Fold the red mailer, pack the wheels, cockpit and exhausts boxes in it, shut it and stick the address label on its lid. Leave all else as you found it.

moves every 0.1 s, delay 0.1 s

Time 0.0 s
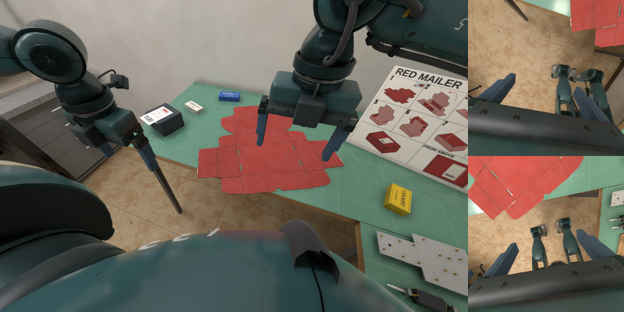C548 R528558307500600501594501467110e596519281 L442574312500600499594500467110e379507274 E519548

hold
R500497500 L500497500
R500490500e500491500 L500490500e500491500
R500482500e500482500 L500482500e500482500
R500477500e500477500 L500477500e500477500
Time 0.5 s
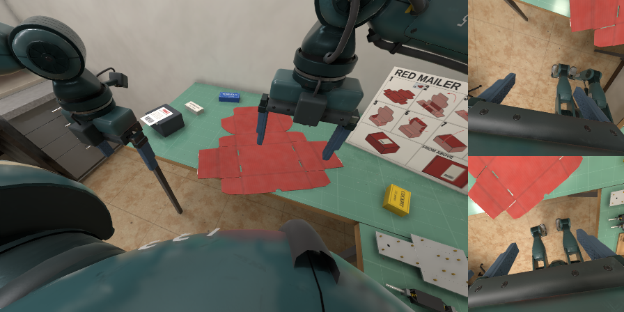C548 R528557307500600500594501467110e596520281 L442573312500600499594500467110e379508273 E519548

R500476500e500477500 L500477500e500478500
R500478500e500478500 L500479500e500478500
R500486500e501483500 L500485500e500482501
R500495500
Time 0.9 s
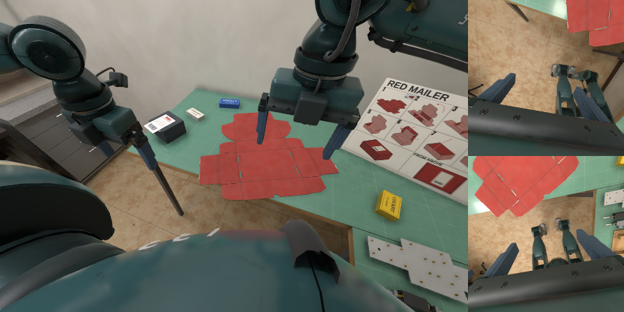C548 R528558307500600501594501467110e596519281 L442574312500600500594500467110e379507273 E519548

hold
hold
hold
hold
hold
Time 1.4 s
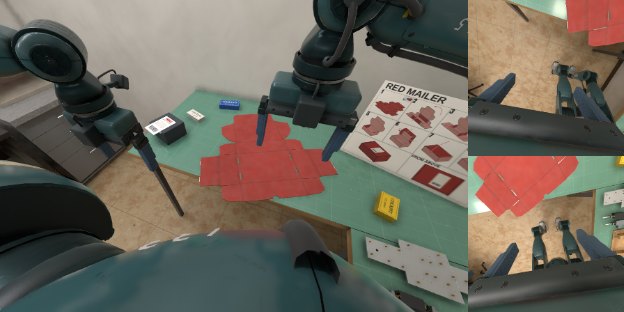C548 R528558307500600501594501467110e596519281 L442574312500600499594500467110e379507274 E519548

L500500501
L499500503500499499500
L499500505500497497500e495510499
L499500508500496496500e493516500
L498500511500495495500e493519500
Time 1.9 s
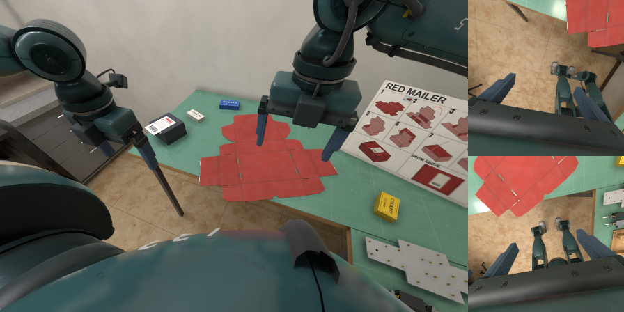C548 R528558307500600501594501467110e596519281 L442574313502600499595498469110e378509273 E519548

L499500512500495494500e493522501
L500501514500495493500e493524502
L501503516500495493500e494528506
L503504517499495493500e496531510
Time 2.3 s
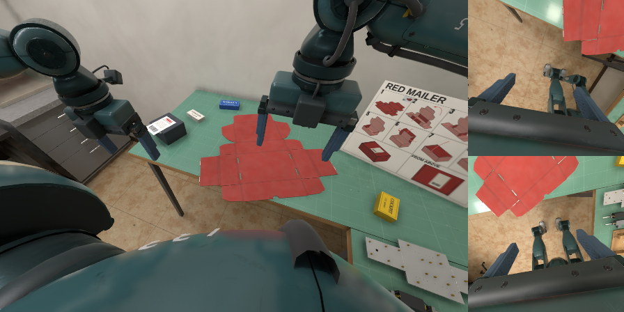C548 R528558307500600501594501467110e596519281 L442574318511599500596489476110e375518274 E519548

L506504518498496492500e498533513
L508505519498497493500e501532517
L511506520498499494500e505529523
L515506521497500495500e509528526
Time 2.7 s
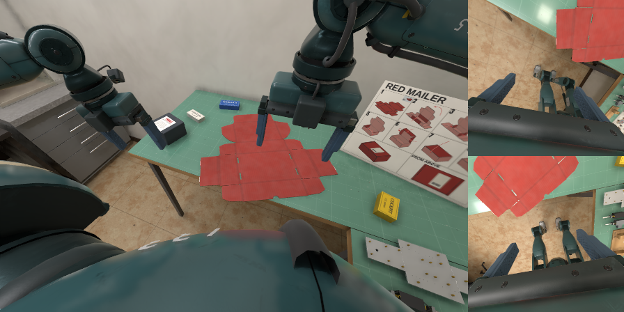C548 R528558307500600501594501467110e596519281 L444576325522598498596478482110e374531279 E519548

Re499499500 L517505521497501497500e513523529
L520503521498503499500e515517532
L522501521500504501500e518510533
L522500520500504502500e520506532
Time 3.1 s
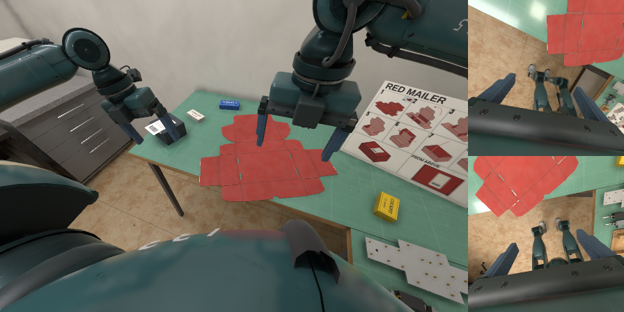C548 R528558307500600501594500467110e596519281 L451578334526596494594473481110e379541291 E519548

L521498519500504504500e523501532
L520496518501505506500e524495531
L518494517502505507500e524490528
L516492516503504507500e522488524
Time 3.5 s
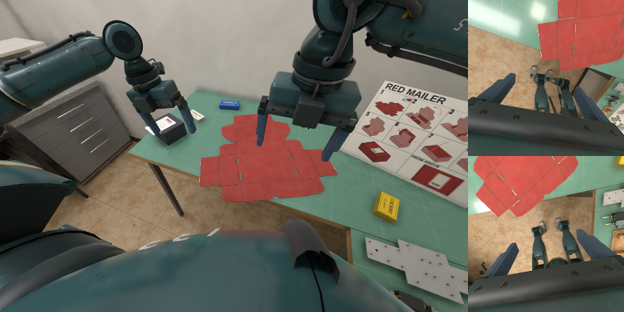C548 R528558307500600501594501467110e596519281 L460578342520598492594479475110e389542305 E519548

L513491515503503508500e520486521
L511490514503502508500e520485516
L509490512503502507500e518484514
L506492510503501506500e514486510
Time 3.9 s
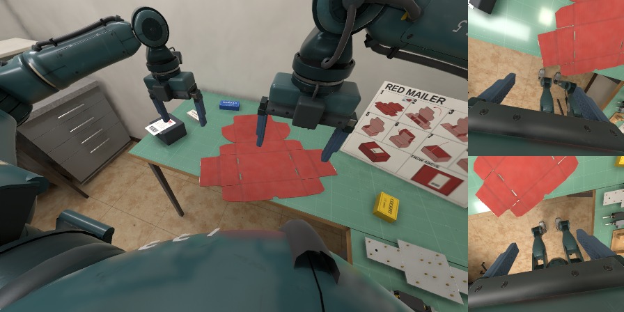C548 R528558307500600501594500467110e596519281 L466574349508600495595491469110e398536314 E519548

L504493507503501505500e511487507
L503494505503501504500
L501497503
hold
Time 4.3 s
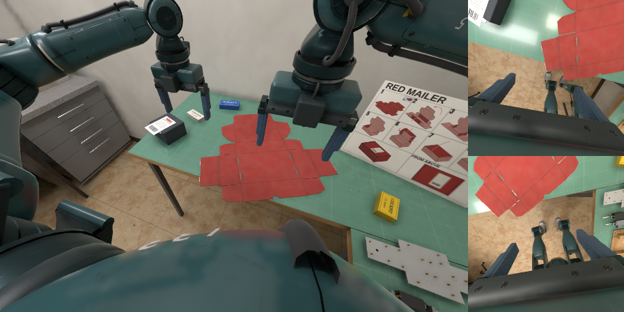C548 R528558307500600501594501467110e596519281 L468570353500600500594500467110e403530318 E519548

L500500501
hold
hold
B501500500
B509500504
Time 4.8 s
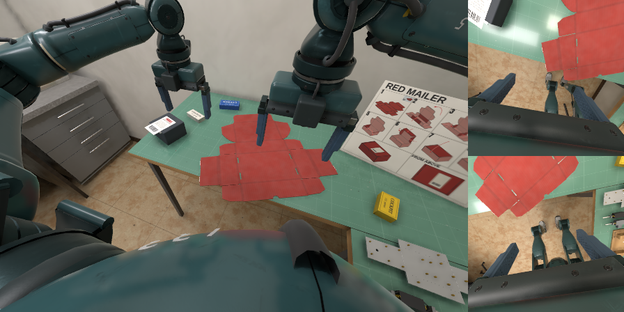C548 R528558307500600501594501467110e596519281 L468570353500600500594500467110e403530318 E519548

L500500500 B523501510
B539501516
B551502520
B556502523
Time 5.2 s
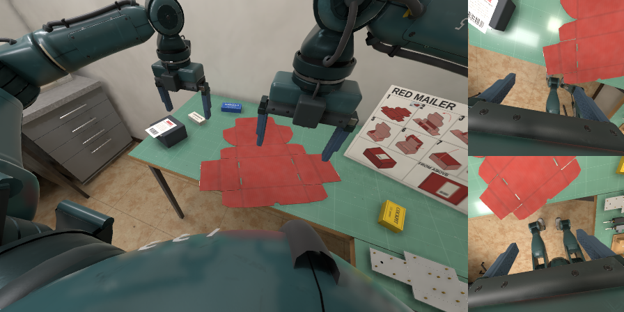C548 R528558307500600501594501467110e597519285 L468570353500600500594500467110e403531320 E519548

B553502522
B545501519
B533501514
B517500507
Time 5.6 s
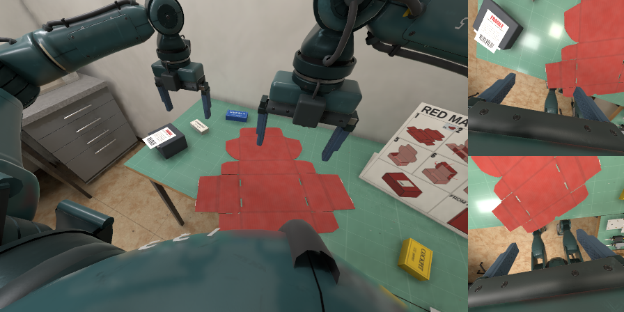C548 R528558307500600500594500467110e596518282 L468570353500600500594500467110e403530318 E519548

hold
hold
hold
hold
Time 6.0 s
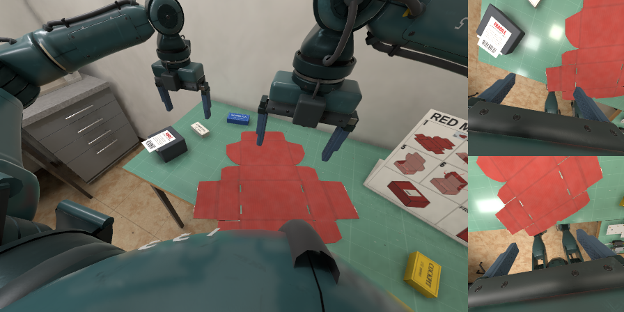C548 R528558307500600500594501467110e596519281 L468570353500600500594500467110e403531318 E519548

hold
hold
hold
E488500
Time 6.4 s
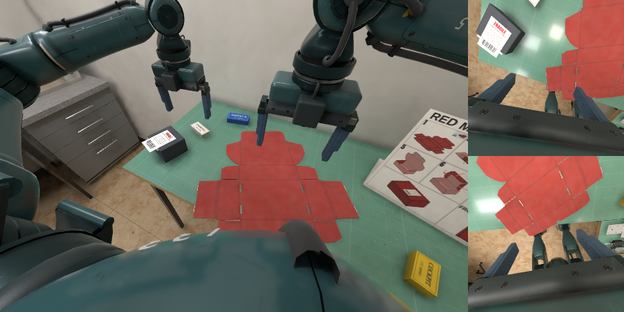C548 R528558307500600501594501467110e596519281 L468570353500600500594500467110e403530318 E519548

E462501
E432501
E415501
E420501
